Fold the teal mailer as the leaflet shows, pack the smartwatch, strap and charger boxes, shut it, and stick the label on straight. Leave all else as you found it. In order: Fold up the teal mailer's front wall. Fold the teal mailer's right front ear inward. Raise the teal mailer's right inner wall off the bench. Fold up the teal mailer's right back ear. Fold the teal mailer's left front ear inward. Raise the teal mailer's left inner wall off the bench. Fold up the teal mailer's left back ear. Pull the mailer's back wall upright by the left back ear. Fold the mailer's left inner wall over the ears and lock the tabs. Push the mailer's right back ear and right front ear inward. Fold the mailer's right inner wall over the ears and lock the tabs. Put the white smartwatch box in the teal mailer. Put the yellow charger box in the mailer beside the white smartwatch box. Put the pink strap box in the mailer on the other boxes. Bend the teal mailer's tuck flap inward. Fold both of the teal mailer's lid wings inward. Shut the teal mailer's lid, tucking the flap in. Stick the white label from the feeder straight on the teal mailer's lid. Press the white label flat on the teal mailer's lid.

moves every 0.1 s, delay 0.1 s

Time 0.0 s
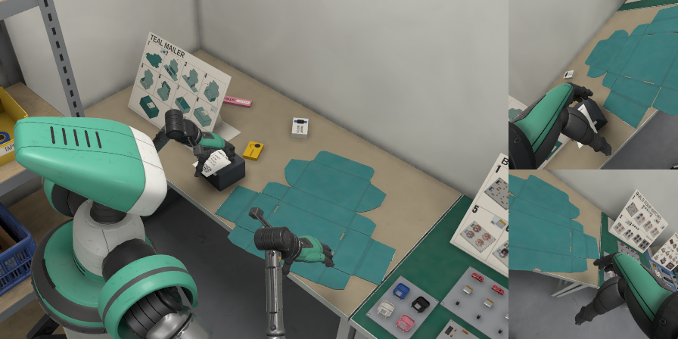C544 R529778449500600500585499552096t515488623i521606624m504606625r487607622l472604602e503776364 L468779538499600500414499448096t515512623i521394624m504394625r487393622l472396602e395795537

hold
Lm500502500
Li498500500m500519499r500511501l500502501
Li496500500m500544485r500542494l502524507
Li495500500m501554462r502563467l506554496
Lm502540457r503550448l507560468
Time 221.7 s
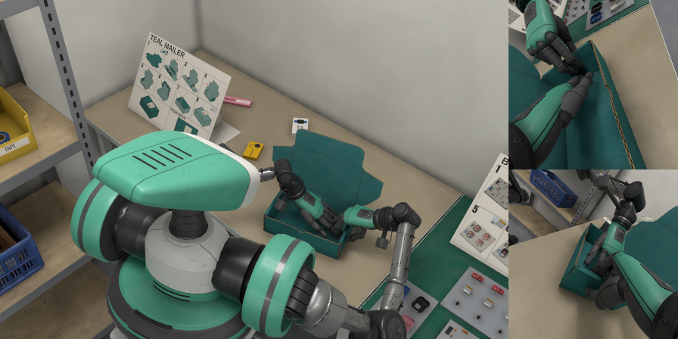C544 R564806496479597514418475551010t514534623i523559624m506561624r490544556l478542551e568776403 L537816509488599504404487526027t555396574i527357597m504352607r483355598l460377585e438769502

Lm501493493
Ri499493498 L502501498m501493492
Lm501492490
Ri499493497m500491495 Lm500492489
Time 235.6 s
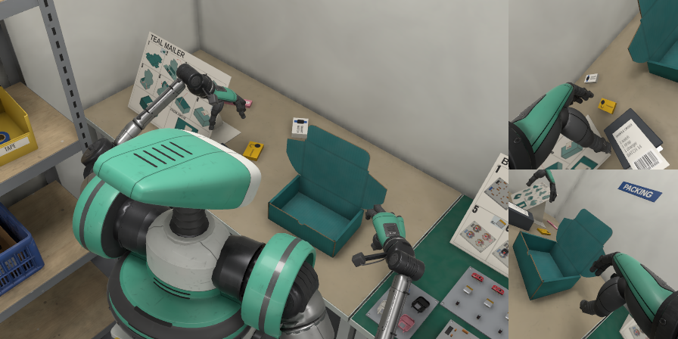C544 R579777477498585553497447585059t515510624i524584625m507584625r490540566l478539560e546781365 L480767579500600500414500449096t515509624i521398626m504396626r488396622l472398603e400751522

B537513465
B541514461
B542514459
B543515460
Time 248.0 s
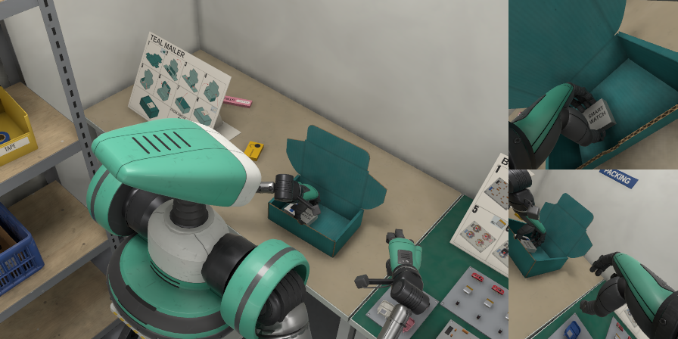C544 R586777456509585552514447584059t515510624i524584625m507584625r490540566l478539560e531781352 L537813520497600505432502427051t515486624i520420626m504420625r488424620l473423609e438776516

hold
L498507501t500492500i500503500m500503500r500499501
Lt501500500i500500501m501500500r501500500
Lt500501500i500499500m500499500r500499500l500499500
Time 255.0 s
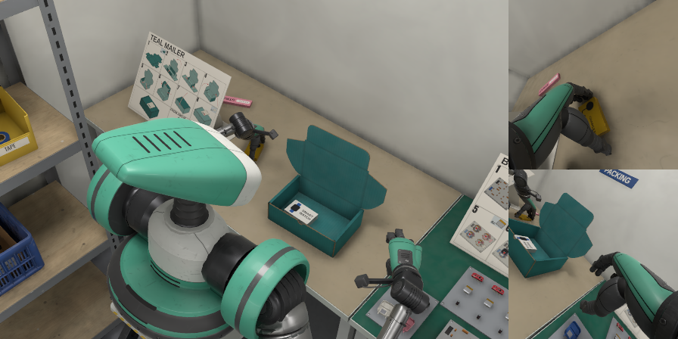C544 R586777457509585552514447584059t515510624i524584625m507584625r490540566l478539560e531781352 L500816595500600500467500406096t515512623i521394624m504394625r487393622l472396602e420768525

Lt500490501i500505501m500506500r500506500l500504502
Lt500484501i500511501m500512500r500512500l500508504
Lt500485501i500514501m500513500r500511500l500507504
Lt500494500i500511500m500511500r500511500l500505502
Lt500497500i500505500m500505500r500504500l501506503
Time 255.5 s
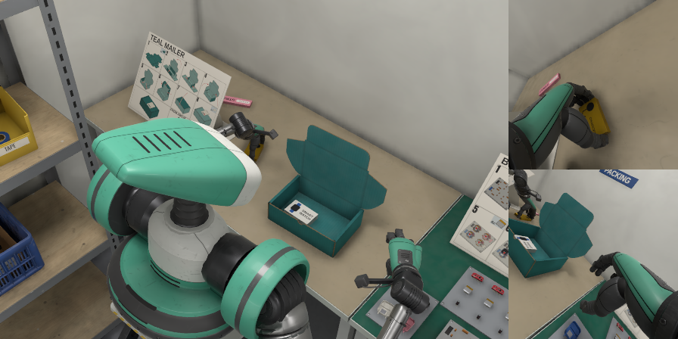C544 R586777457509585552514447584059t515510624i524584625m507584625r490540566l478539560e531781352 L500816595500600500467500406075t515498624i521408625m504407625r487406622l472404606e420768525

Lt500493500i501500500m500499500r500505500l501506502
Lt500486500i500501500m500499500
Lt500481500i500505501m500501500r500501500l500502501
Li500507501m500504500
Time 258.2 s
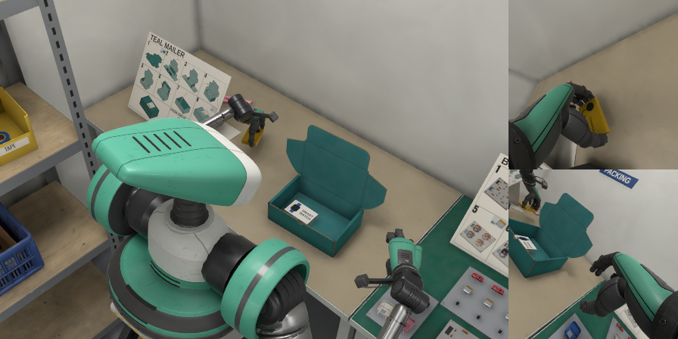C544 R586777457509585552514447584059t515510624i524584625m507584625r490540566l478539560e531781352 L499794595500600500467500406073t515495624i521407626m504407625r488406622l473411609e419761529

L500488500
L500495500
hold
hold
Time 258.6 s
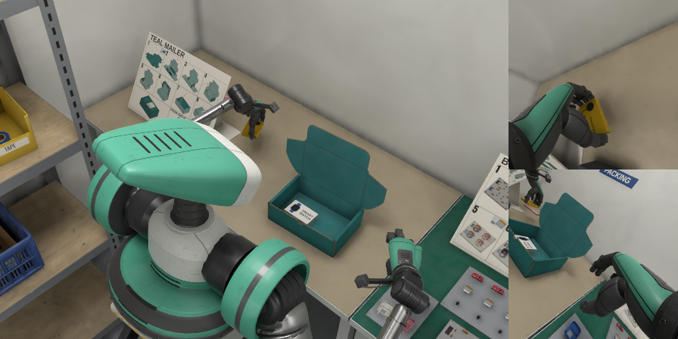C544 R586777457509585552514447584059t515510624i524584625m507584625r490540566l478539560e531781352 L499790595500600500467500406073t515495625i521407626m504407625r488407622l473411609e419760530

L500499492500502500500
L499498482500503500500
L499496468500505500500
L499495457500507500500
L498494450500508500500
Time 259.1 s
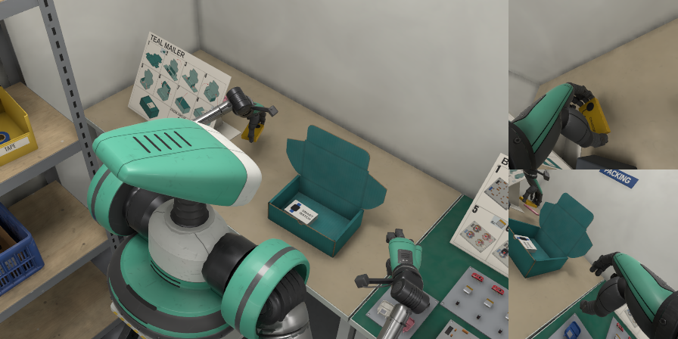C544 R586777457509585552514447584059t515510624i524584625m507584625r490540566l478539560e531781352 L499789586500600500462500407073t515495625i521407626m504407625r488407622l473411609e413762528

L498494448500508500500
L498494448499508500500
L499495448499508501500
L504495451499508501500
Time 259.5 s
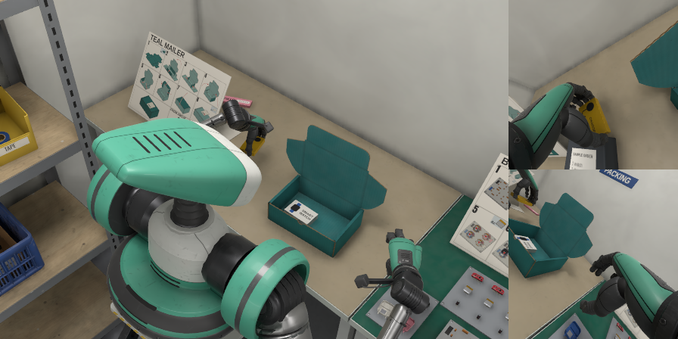C544 R586777457509585552514447584059t515510624i524584625m507584625r490540566l478539560e531781352 L498786566501600500452501412073t515495625i521407626m504407625r488407622l473411609e406763526

L511496454499507501500e503503499
L521498460499505500500
L529500466500504500500
L534501469499503500500
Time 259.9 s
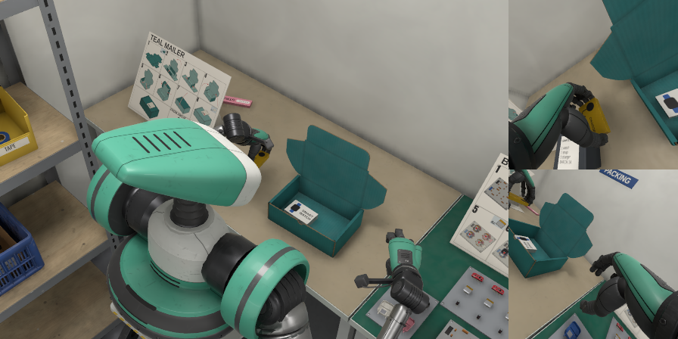C544 R586777457509585552514447584059t515510624i524584625m507584625r490540566l478539560e531781352 L504785548501600500445500416073t515495625i521407626m504407625r488407622l473411609e411766525

L536501470499503500500
L536501470500502500500
L536502470500502500500
L536501470500503500500
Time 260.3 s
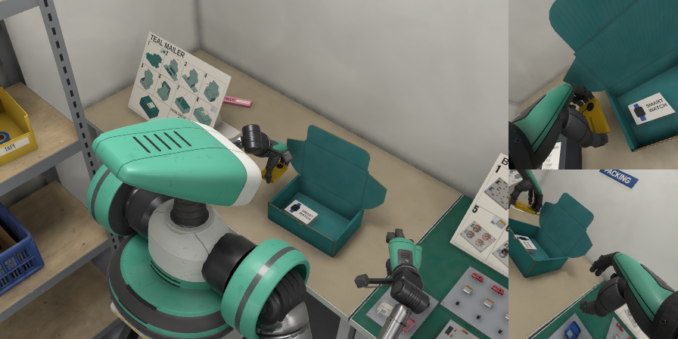C544 R586777457509585552514447584059t515510624i524584625m507584625r490540566l478539560e531781352 L518786536500600500442500418073t515495625i521407626m504407625r488407622l473411609e427769524

L536501471500503500500e537501494
L536501471e537499493
L536501471500502500500
L536501470500503500500
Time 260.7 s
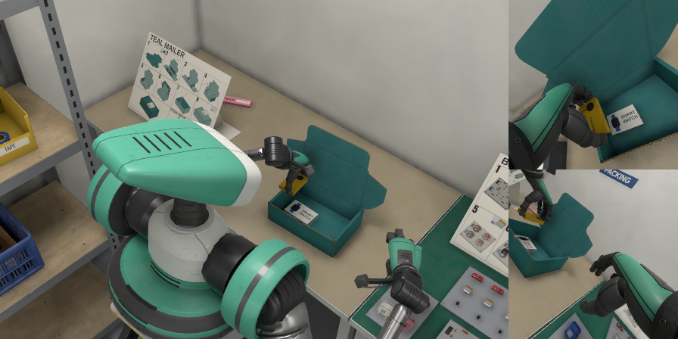C544 R586777457509585552514447584059t515510624i524584625m507584625r490540566l478539560e531781352 L532786525500600500440500420073t515495625i521407626m504407625r488407622l473411609e442769521

L535501470t501484499i499508500m501505500r499504500
L535501471500502499500
L533501473500502499500
L526501479
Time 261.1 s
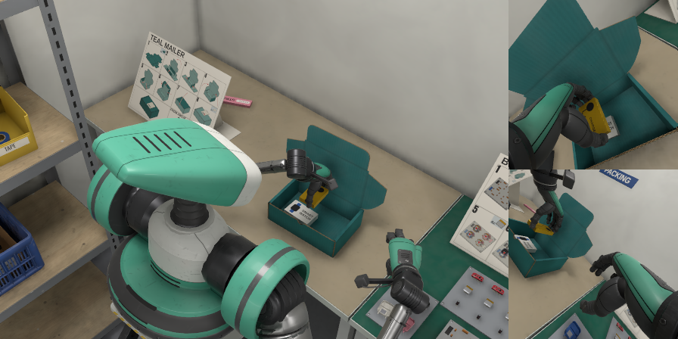C544 R586777457509585552514447584059t515510624i524584625m507584625r490540566l478539560e531781352 L547787513500600499437499422073t516495624i520407625m504407625r487407621l473411609e456769515

L518500485501502499500
L509500492
hold
Lt499484500m500505500r501504501
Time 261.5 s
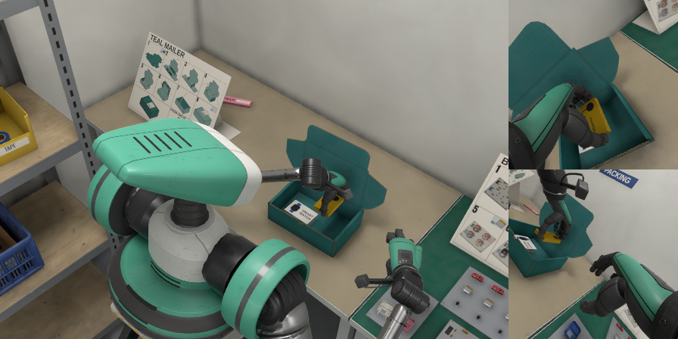C544 R586777457509585552514447584059t515510624i524584625m507584625r490540566l478539560e531781352 L553787508500600500436500424073t516495624i520407625m504407625r487407621l473411609e460768512

hold
hold
L500507501t498483499r501502500
L500517502e496503501
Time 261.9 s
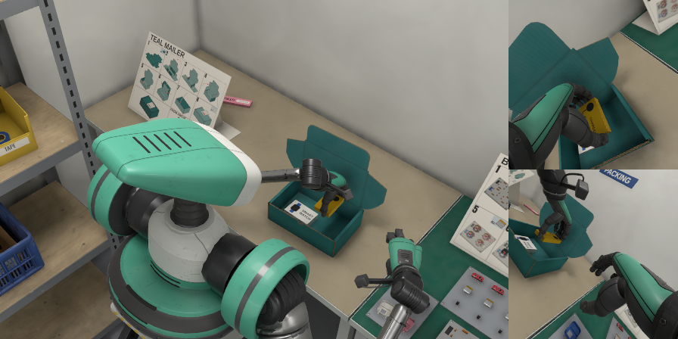C544 R586777457509585552514447584059t515510624i524584625m507584625r490540566l478539560e531781352 L553787508501600500435501424073t516496624i520407625m504407625r487407622l473411609e460768512

L500529503e492507499
L500536502e491510497
L500540501e491512495
L499538500
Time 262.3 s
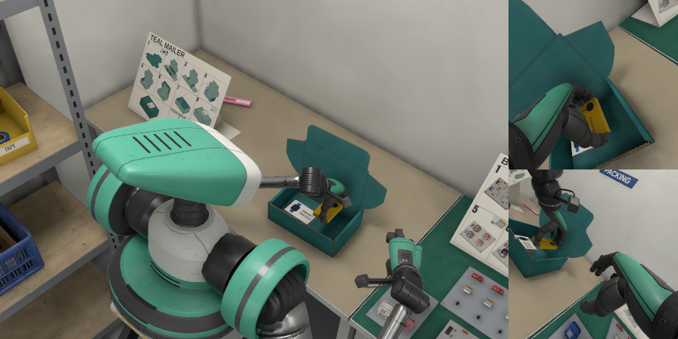C544 R586777457509585552514447584059t515510624i524584625m507584625r490540566l478539560e531781352 L554799509500600500435500424073t515495624i520407625m504407625r488407622l473411609e456772511

L499531501
L500525500
L500517501
L500512499
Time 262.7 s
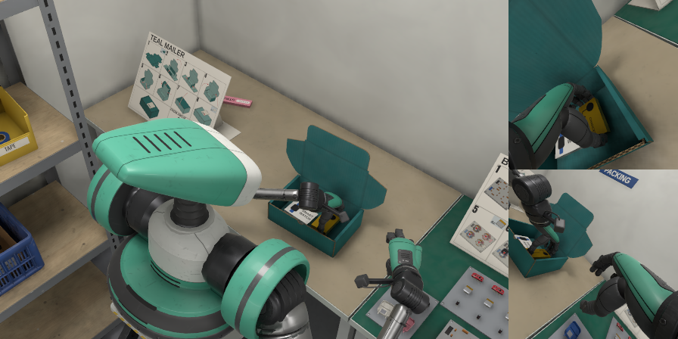C544 R586777457509585552514447584059t515510624i524584625m507584625r490540566l478539560e531781352 L554812509500600500436500424073t515495624i520407625m504407625r488407622l473411609e454775509

L500507500
L500505500
hold
hold
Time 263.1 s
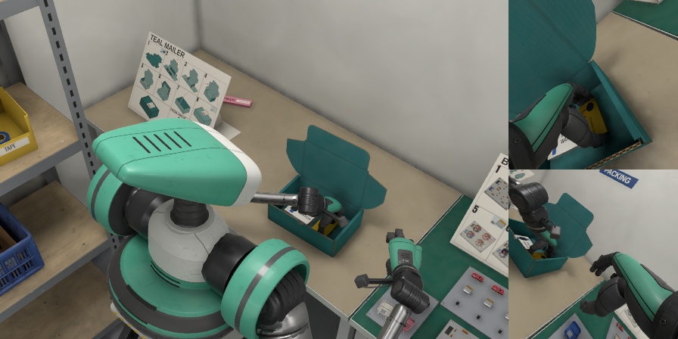C544 R586777457509585552514447584059t515510624i524584625m507584625r490540566l478539560e531781352 L554815509501600500435500424073t515495624i520407625m504407625r488407622l473411609e454776509

Lt500484500i500508501r500503500
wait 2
Lt500492500i500504500m500502500r500501500
Lt500499500i500500499m500500501r501500500
Lt500501500i500499500m500499500r500499500l500499500
Lt500501500i500498500m500498500r500498500l500498499
Lt500502500i500498500m500498499r500497500l500497499
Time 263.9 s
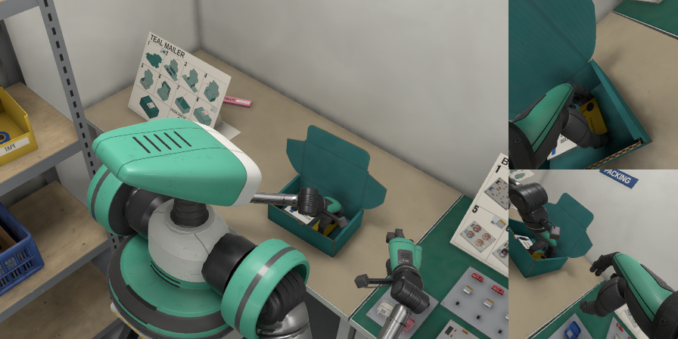C544 R586777457509585552514447584059t515510624i524584625m507584625r490540566l478539560e531781352 L553815509501600500436500424077t515498624i521405625m504405626r488405622l473410609e454776509

Lt500502500i500497500m500497500r500497500l500497499
Lt500507500i500495500m500495500r500495500l500493497
Li500498500m500497500r500497500l499493497
Lm500499500r500499500
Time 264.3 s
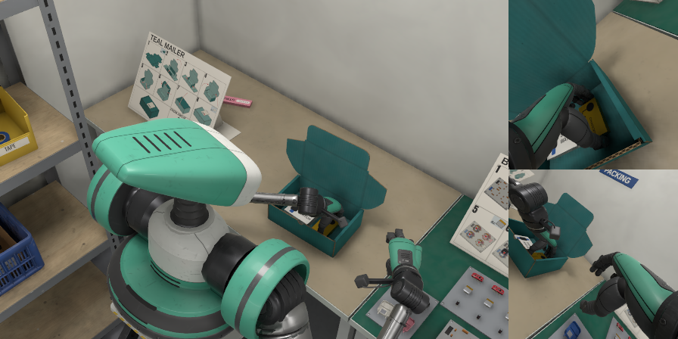C544 R586777457509585552514447584059t515510624i524584625m507584625r490540566l478539560e531781352 L553815509501600500436500424088t515504624i521401625m504401625r488400622l473406607e454776509

Lm500501500
hold
L500499500
L500495500l500498499
L500488500
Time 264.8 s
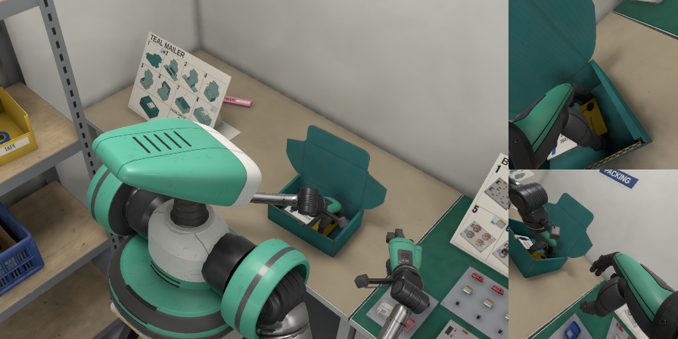C544 R586777457509585552514447584059t515510624i524584625m507584625r490540566l478539560e531781352 L553813509501600500436500424088t515505624i521402625m504402625r488401622l472403606e454776509

L500477499
L500467499
L500457499e509486508
L500451500e512482509
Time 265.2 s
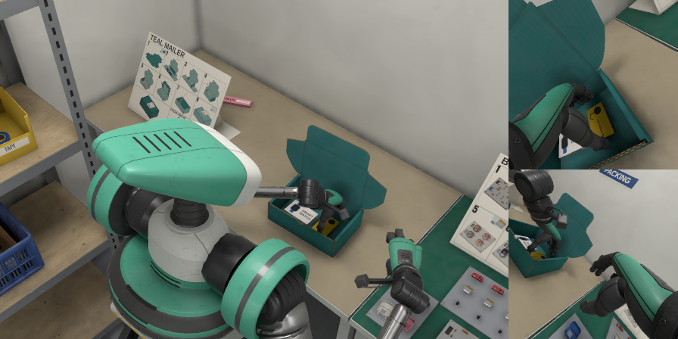C544 R586777457509585552514447584059t515510624i524584625m507584625r490540566l478539560e531781352 L553800509501600500436501424088t515505624i521402625m504402625r488401622l473403606e456773511

L500453500
L500463499
L499478499
L500489500
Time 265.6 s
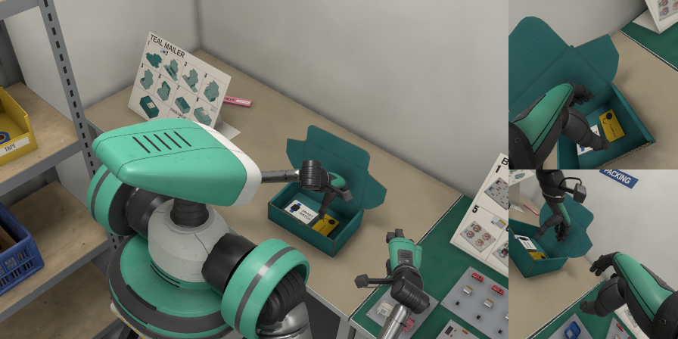C544 R586777457509585552514447584059t515510624i524584625m507584625r490540566l478539560e531781352 L553787508501600500436501424088t515505624i521402625m504402625r488401622l473403606e460767513

hold
hold
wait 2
Rt500497500i500503501m499502500r500500501
Rt500491501i499508501m499507501r500498511l501498505
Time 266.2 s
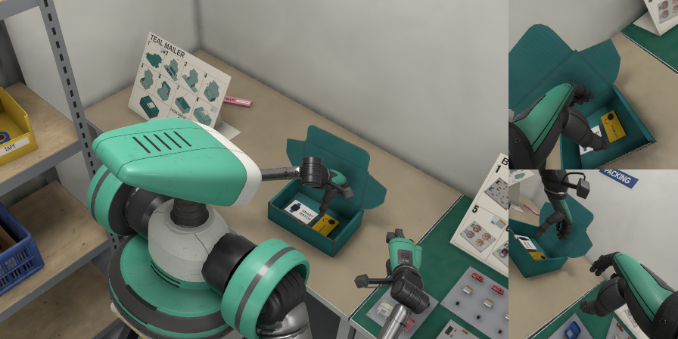C544 R586777457509585552514447584061t515509624i524585625m506584625r490540566l478539560e531781352 L554786509501600500435501424088t515505624i521402625m504402625r488401622l473403606e460767513

Rt500484500i498515500m498515501r498512540l501501526
Rt500483499i498514499m498518500r497541553l497525546
Rt500488498i498509499m498515499r497567538l492560537
Ri499506498m499508499r499554514l492558515
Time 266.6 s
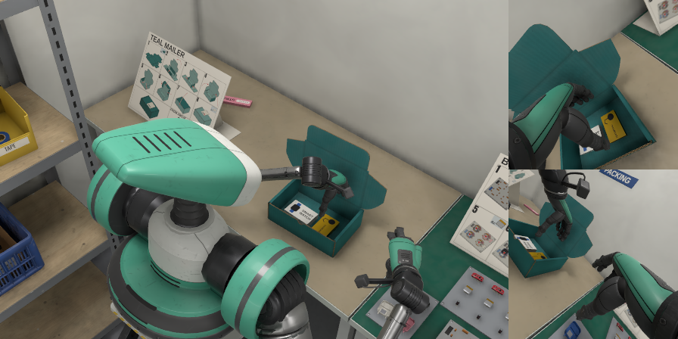C544 R586777457509585552514447584096t515490624i521602625m504603626r487578622l475565609e531781352 L553786509501600500435500424088t515505624i521402625m504402625r488401622l473403606e460767513

Ri500504499r501522500l496537495
Rr501508498l500514494
Rr500504499
R501497502500501500500t500509501i500490501m500495500r500497499l501497501 L499499499t500494500i500507500m500505500r500504500l500505502
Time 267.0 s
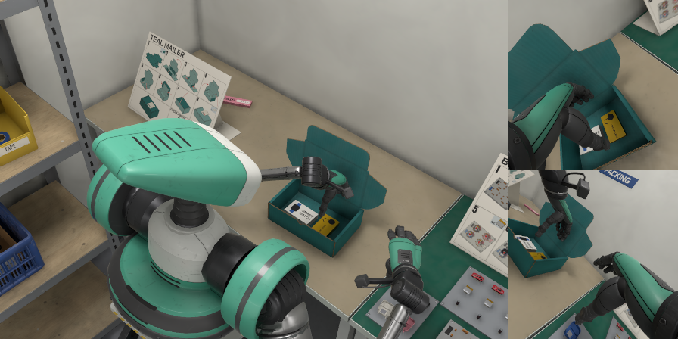C544 R586777457509585552514447584096t515488623i521606624m504606625r488606622l472603603e531781352 L553786509501600500435500424088t515505624i521402625m504402625r488401622l473403606e460767513

R505491506500503500500t500515501i500488501m500489500r500489500l501491504 L497498498502501498500t500489500i500512500m500510500r500510500l500510503
R510483513500505500500t500514501i500488500m500488500r500488500l500493503 L494495496504504495500t500488500i500514500m500512500r500511500l500512502
R515473520500508500500t500505500i500495500m500489500r500495500l500496502 L491493494507506491500t500488500i500514500m500512500r500511500l500511500
R519466526500510499500t500503500i500496500m500495500r500495500l500496502 L490490492509508489500t500488500i500513500m500512500r500512500l499508499
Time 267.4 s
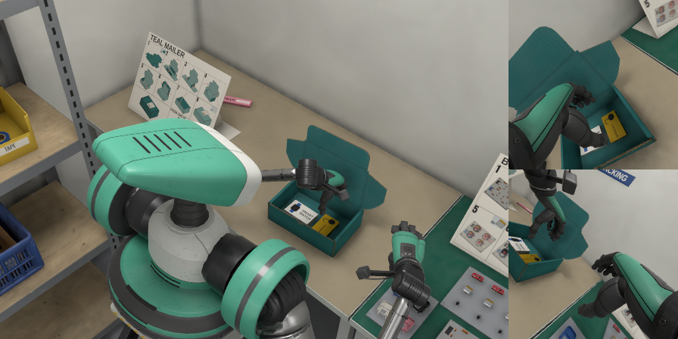C544 R590771461512585551520447583075t515503624i521592625m504593625r488594621l472595607e538780355 L552785507507600505432509427060t515492624i521418625m504415625r488413622l473418610e456769515

R521463528500511499500t500503500m500501500 L489490491510508488500t500489500i500506500m500512500r500512500l499503500
R522462529500511499500t500508500i500495500m500501500 L488490491510509487500t500491500i500504500m500505500r500510500l500504500
R522462528500512500500t501500500i500499500m500498500 L488490490510509487500t500498500i500503500m500505500
R522461529501512500500t500498500 L487490490510509488500t500497500r500503500l500503500
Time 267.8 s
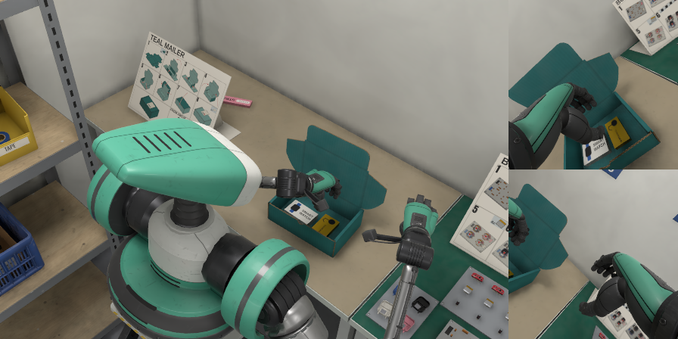C544 R599757473519585548532448579067t515508624i521588625m504592625r488591621l472592608e555773364 L548780504526595517428531438040t515481624i521426625m504425625r488426622l473424609e446771518

R522462529501512499500 L488490491509508488500t500495499i500503500m500503499e473501509
R522461529501512499500m500499500e530482540 L488491492509508487500t500499500i501500500m500501500e472500509
R522461529500512499500e526483545 L488491492510509487500t500496499i500502500m500502500
R522461529500512499500 L488491491510509488500t500501500i500499500m500500501
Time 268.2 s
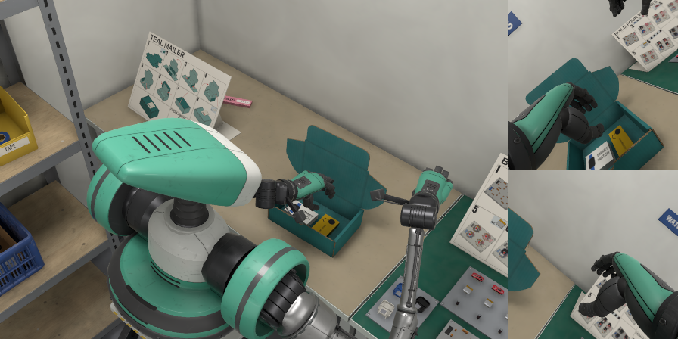C544 R609739486528585544546448572070t515505624i521589625m504590625r488590621l472592608e568765380 L543775501547584527429554454034t515477624i521429625m504428625r488427622l472425609e435772521

R522461530501511499500 L488491491509508488500
R522462529501511499500 L490492492508507489500m500499500
R521462529501511499500 L492495495506506492500
R519466526500510499500 L495496497504504495500
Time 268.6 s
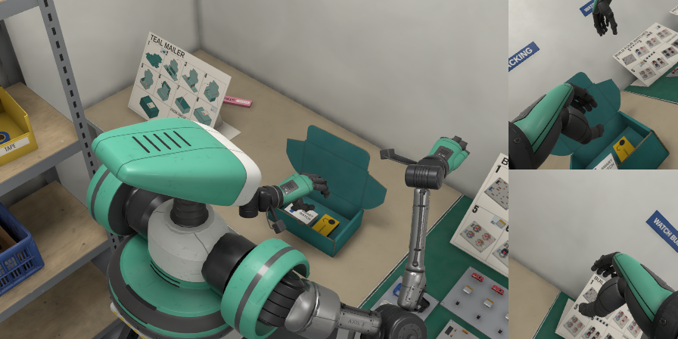C544 R617726495534585541554447565070t515505624i521589625m504590625r488590621l472592608e574756399 L540772498559575530434566466036t515478624i521427625m504428625r488427622l472425609e425772522

R514474520500508500500
R508484512500505499500
R503493506
R501498501
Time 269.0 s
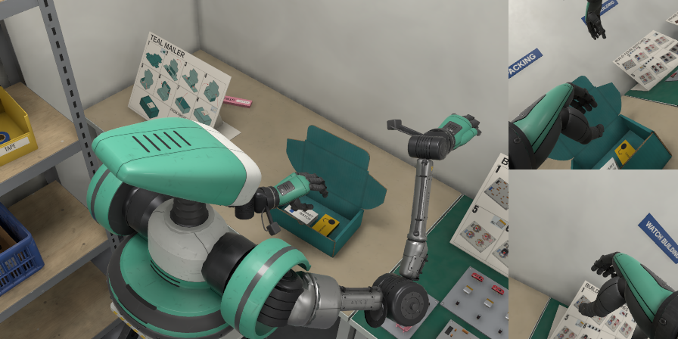C544 R621719501537585538559447561070t515505624i521589625m504590625r488590621l472592608e575751409 L540772498561573530434568468036t515478624i521427625m504427625r488427622l472425609e424772522

R500500500
hold
hold
Re505491490
Re510481479
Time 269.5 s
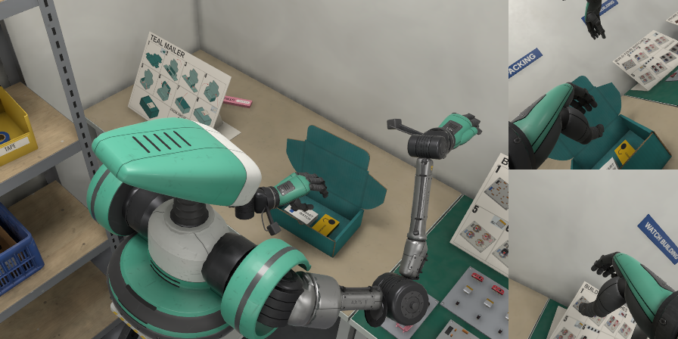C544 R621719501537585538559447561070t515505624i521589625m504590625r488590621l472592608e576750408 L540772498561573530434568467036t515478624i521427625m504427625r488427622l472425609e424772522

R500500499e512473473
Re510472474
R500500499500500501500e508472477
Re506471479
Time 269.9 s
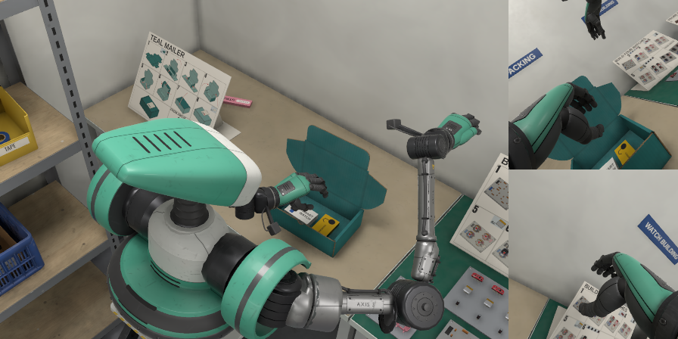C544 R621719501537585538559447561070t515505624i521589625m504590625r488590621l472592608e580739398 L540772498561573530434568467036t515478624i521427625m504427625r488427622l472425609e424772522

R501501500e504473482
Re502474484
Re501476487
R499499499e500476487
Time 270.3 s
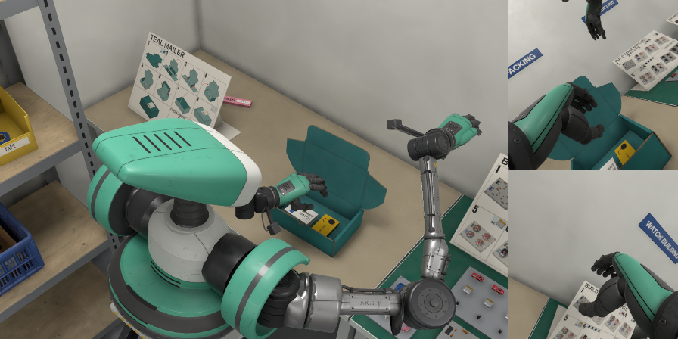C544 R621719501537585538559447561070t515505624i521589625m504590625r488590621l472592608e581728391 L540772498561573530434568467036t515478624i521427625m504427625r488427622l472425609e424772522

R499500499e499477488
R500500499e498477489
Re498479492
Re498478493
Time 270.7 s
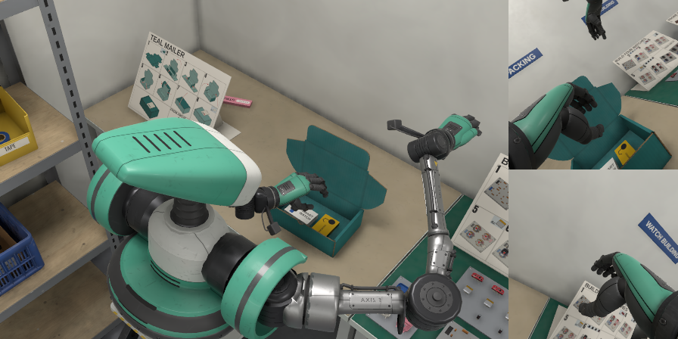C544 R621719501538585538559447561070t515505624i521589625m504590625r488590621l472592608e580719387 L540772498561573530434568467036t515478624i521427625m504427625r488427622l472425609e424772522

R500500500500500501500e498482495
hold
hold
hold
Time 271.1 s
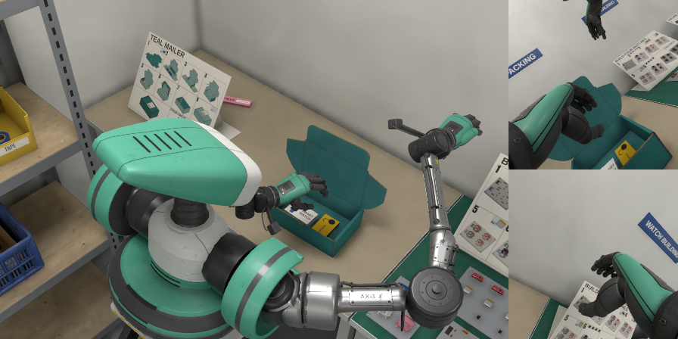C544 R621719501537585538559447561070t515505624i521589625m504590625r488590621l472592608e580715386 L540772498561573530434568467036t515478624i521427625m504427625r488427622l472425609e424772522

hold
R500500500
hold
Le497513489
L500500499e494525478
Le493530470
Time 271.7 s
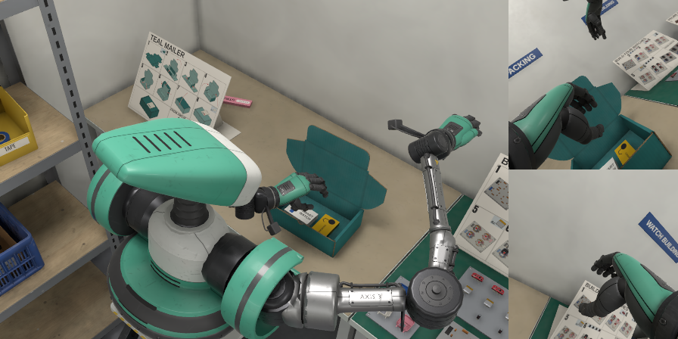C544 R621719501537585538559447561070t515505624i521589625m504590625r488590621l472592608e580715386 L540772498561573530434568467036t515478624i521427625m504427625r488427622l472425609e423777518

L500499499e494529468
L500499499e495527466
L500500499e496526464
L500500499501500499500e497524462
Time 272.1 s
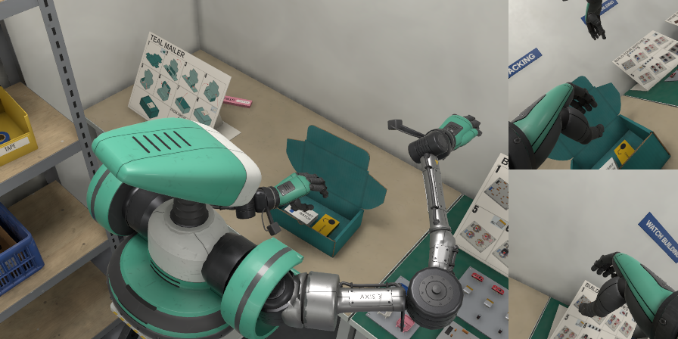C544 R621719501537585538559447561070t515505624i521589625m504590625r488590621l472592608e580715386 L540772498561574530434568467036t515478624i521427625m504427625r488427622l472425609e422787505

Le498519467
L500500500
hold
hold
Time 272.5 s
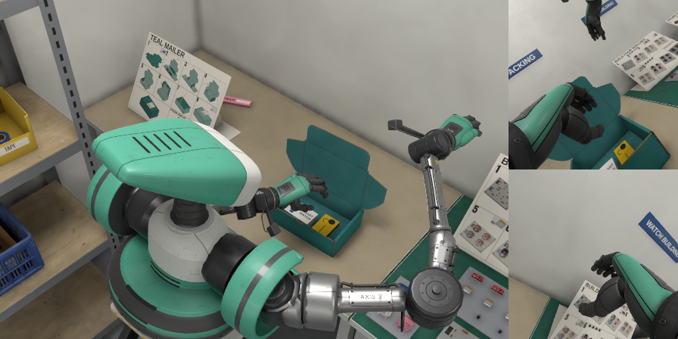C544 R621719501537585538559447561070t515505624i521589625m504590625r488590621l472592608e580715386 L540772498561573530435568468036t515478624i521427625m504427625r488427622l472425609e421792497

hold
B501500502
B503502508
B506504517
B509506528
